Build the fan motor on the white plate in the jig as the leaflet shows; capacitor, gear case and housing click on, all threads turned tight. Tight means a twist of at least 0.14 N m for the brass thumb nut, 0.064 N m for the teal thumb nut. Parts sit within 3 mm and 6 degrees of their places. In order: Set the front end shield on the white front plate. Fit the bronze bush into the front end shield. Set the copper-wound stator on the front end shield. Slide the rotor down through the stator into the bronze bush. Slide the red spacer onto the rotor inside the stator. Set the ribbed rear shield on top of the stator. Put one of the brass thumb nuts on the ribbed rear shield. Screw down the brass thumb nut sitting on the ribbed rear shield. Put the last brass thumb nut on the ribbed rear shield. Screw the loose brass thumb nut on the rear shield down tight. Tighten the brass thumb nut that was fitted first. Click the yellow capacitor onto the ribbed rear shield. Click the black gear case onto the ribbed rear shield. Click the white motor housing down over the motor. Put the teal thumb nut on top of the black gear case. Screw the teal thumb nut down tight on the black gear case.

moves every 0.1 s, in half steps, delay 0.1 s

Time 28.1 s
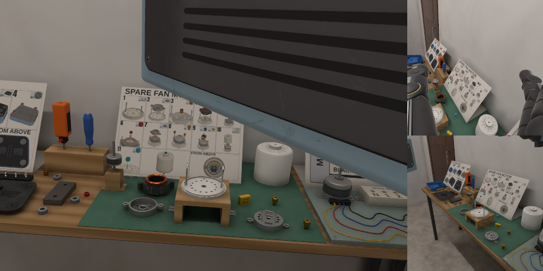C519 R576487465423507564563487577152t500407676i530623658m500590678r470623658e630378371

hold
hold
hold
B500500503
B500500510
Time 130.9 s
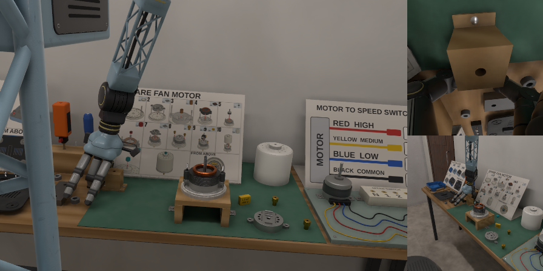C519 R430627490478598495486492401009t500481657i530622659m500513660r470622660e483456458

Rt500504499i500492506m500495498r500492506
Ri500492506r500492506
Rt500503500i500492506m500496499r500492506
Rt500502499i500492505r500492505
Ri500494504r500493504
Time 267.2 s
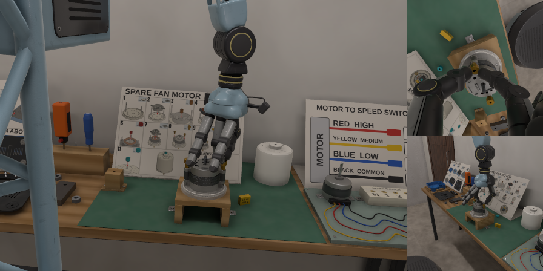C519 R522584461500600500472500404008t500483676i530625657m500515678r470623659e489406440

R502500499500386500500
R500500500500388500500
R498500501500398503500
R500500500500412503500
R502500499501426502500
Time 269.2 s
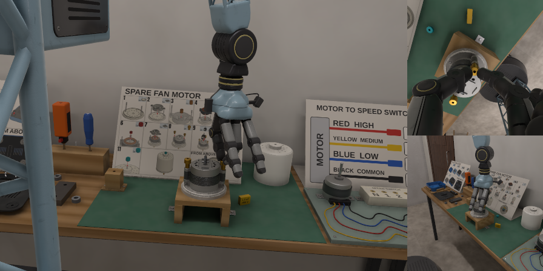C519 R522585461500600500534500406006t500484675i530618663m500513677r470614666e491407439

R499508498499558498500
R497506500499558498500
R499506498500560500500
R499508498498558501500
R499508498498558501500
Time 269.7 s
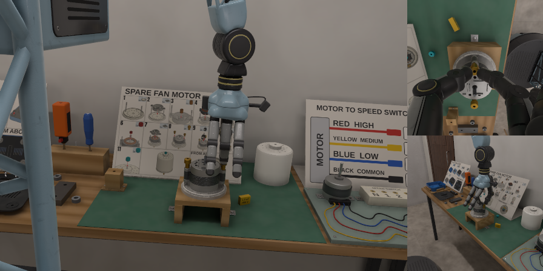C519 R522585461500600501481501402006t500483675i530616664m500513677r470614666e484409443

R499508498499558498500
R499508498499558498500
R499506498499558498500
R499508498500558500500
R499508498500558500500
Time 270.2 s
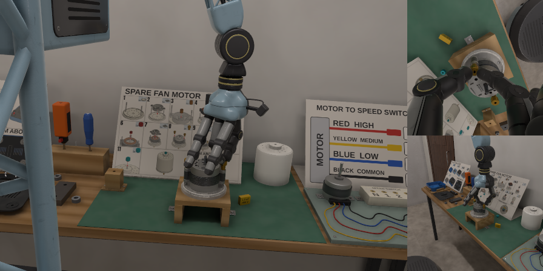C519 R522585461500600500435500424006t500483675i530616664m500513677r470614666e476411447

R499506498498558501500
R499508498497558500500
R499508498499558498500
R499506498499558498500
R499508498500558500500
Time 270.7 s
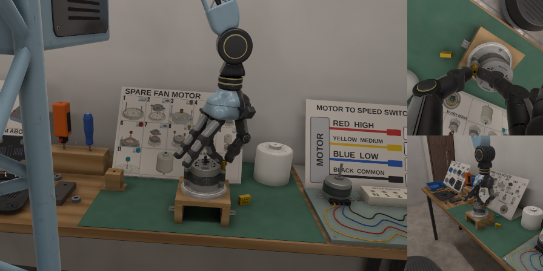C519 R522585461500600500406500467006t500483675i530616664m500513677r470614666e467415452

R500508500500558500500
R499508498500560500500
R500508500499560498500
R500506500499558498500
R500506500500558500500
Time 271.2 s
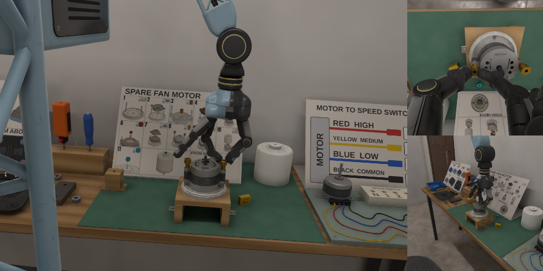C519 R522585461500600500402500520006t500484675i530616664m500513677r470614666e460419455

R500508500500558500500
R500508500500558500500
R500506500500558500500
R500508500500558500500
R500508500500558500500
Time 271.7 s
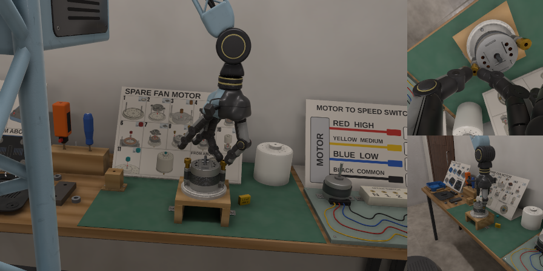C519 R522585462500600500425500567006t500484675i530616664m500513677r470614666e455422457

R500508500500558500500
R500508500499558498500
R500506500499558498500
R500506500500558500500
R502508499500558500500
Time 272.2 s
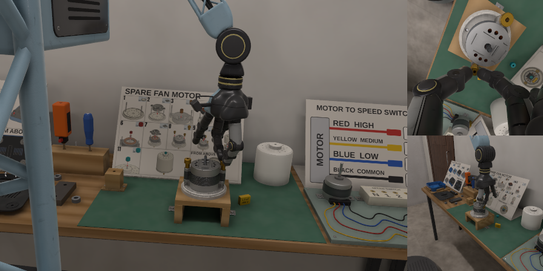C519 R522585462500600500469500595006t500484675i530616664m500513677r470614666e451426459

R502508499500558500500
R500506500500558500500
R502508499500558500500
R502508499500558500500
R500506500500558500500
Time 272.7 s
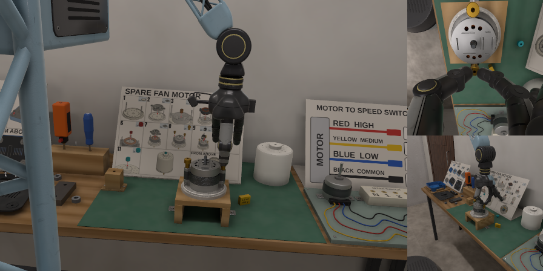C519 R522586462500600500521500598006t500484675i530616664m500513677r470614666e448428460

R502508499499558498500
R502508499499558498500
R502506499500558500500
R502508499502558499500
R502508499502556499500
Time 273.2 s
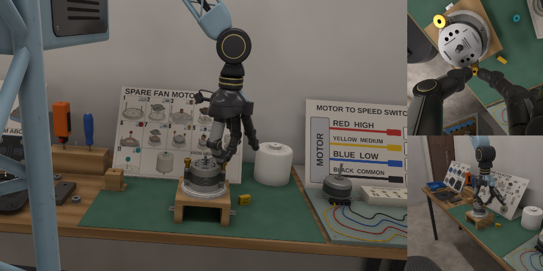C519 R522586461500600500567500574006t500484675i530616664m500513677r470614666e445431461

R500506500500536500500
hold
hold
hold
R501494502m500495499
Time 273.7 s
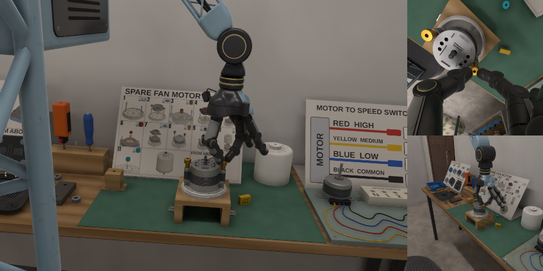C519 R522586461500600500581500558006t500484675i530616664m500513677r470614666e445431461

R503490500499494498500t500505498e502486496
R501494502500466500500i500499501r500505496e531468488
R500498500500434500500t500497501i500509493m500506502r500506495e542462485
R500498500500418500500m500506502
R498498501500432500500
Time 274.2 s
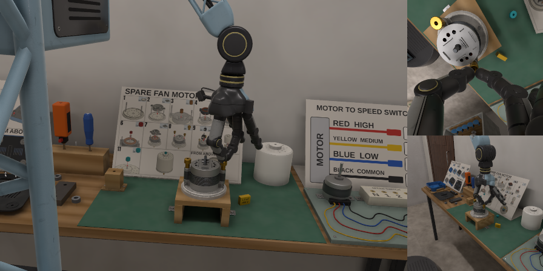C519 R523584462500600500552500586005t500485675i530622660m500513678r470615665e451424458

R498500501500464500500i500503497m500502500r500505496
hold
Ri500503497r500505496
Rr500505496
R500500500500500500500r500505496
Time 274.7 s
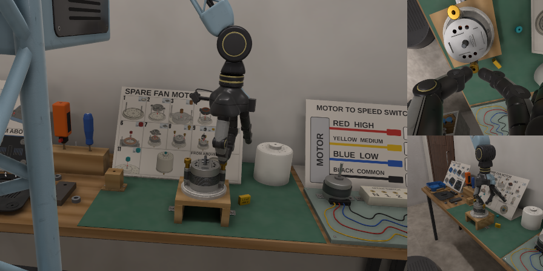C519 R523584462501600500538500593008t500484675i530622660m500515678r470620661e452424458

R500496500r500505496
R497492500
R496494501501474502500e530472487
R497498500500438503500r500502498e550460479
R503500500498418501500
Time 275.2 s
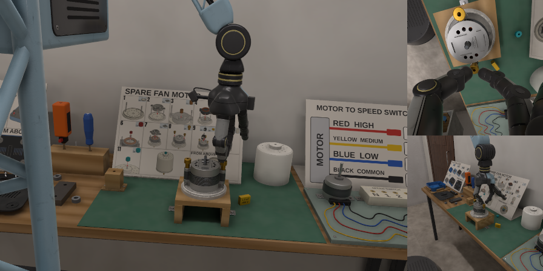C519 R522583462500600500517500599008t500484675i530622659m500515678r470623659e457419456

R500500500500412500500
R494500502500410500500e539476482
R497498500501410502500
R502498499500408503500
R499500498498408501500
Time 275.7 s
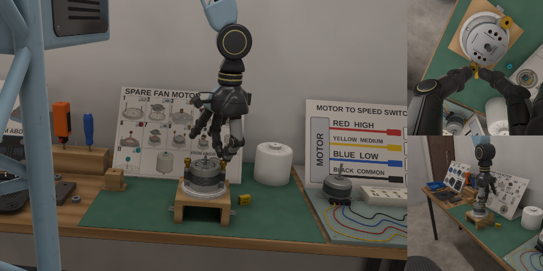C519 R522583462500600500439500579008t500484675i530622659m500515678r470623659e467413451

R497500500500406500500
R499500498501406502500e550478474
R500500497501414502500
R502500499501422502500
R497500500500424500500
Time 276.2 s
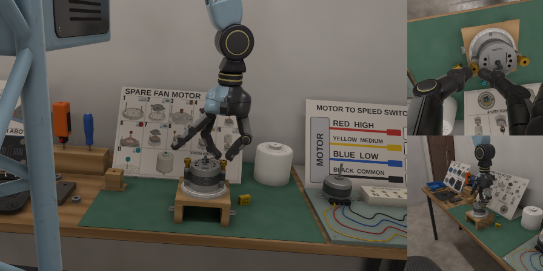C519 R522583462500600500400500509008t500484675i530622659m500515678r470623659e478408446

R499500498500412500500
R500500497500398500500
R502500499500390503500
R500500500500390503500
R500500500501390502500e551490471
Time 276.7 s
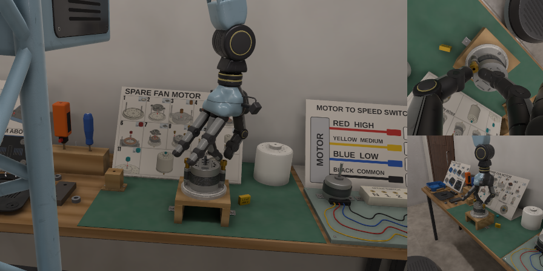C519 R522583461500600500433500426008t500484675i530622659m500515678r470623659e488406440

R500500500501392502500
R502500499501402502500
R500500500500412500500
R500500500500418500500
R500500500501420502500
